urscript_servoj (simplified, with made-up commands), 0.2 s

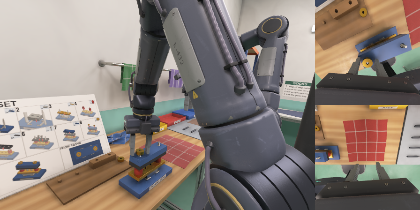R joints 1 3 -10 107 -20 68 -3, 369 -331 241, 0 1 -100, 0 -100 -1, 50. L joints -31 34 0 108 -23 50 12, 389 28 136, 0 0 -100, -58 -81 0, 42. Torso joints 513. Base. Camera 87 443 406, 50 -84 -20, -84 -53 9
right: servoj([0.0088, 0.0510, -0.1720, 1.8609, -0.3562, 1.1866, -0.0512])
right: rq_move(139)
left: servoj([-0.5356, 0.6011, 0.0049, 1.8892, -0.4022, 0.8752, 0.2141])
left: rq_move(157)
set_torso([0.513])
set_base([0.000, 0.000, 0.0000])

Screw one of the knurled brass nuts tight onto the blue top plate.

left: servoj([-0.5343, 0.6001, 0.0056, 1.8912, -0.4030, 0.8754, 0.2127])
left: rq_move(166)
